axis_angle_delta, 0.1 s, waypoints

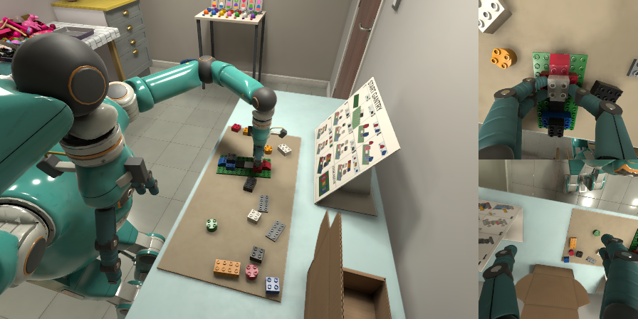R 311 -231 1117, 0 0 -100, 0 100 0, 126, tips 0 -75 146, 12 74 147, -12 74 147. L 531 223 855, -1 3 -100, -8 -100 -3, 28, tips 0 23 145, 12 -23 146, -12 -23 147. Base. Camera 475 -449 1454, -1 74 -67, 100 3 2

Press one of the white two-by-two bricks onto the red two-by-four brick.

right position: -0.1 -0.1 0.0
left position: 0.0 0.0 0.6; rotation: 0.30 -0.61 0.74 1.0; gripper: 3.4; thumb: 0.0 0.3 0.0; index: 0.0 -0.4 0.0; middle: 0.0 -0.4 0.0
base: 0.0 0.0 0.1
